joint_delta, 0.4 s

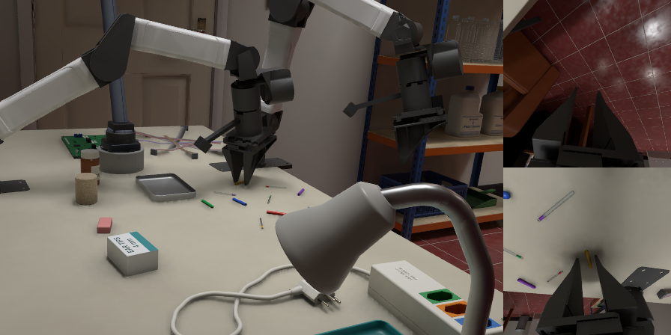R joints 75 58 41 69 80 -40, 189 197 13, -11 24 -97, -90 -44 0, 24. L joints -32 10 102 50 85 13, 368 468 85, 30 9 -95, -68 72 -15, 30. Camera 1100 -347 339, -82 51 -27, 51 86 7

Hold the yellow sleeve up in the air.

R499499501499498503487
